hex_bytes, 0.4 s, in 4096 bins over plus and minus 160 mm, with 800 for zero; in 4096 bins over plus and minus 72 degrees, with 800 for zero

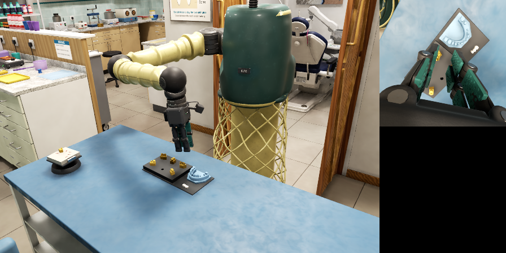R -40 494 926, 11 99 -4, -30 -1 -95, 25. Camera 611, -2 42 91, 100 4 0

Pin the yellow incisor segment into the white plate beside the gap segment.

7E87D297B7D094891EC70
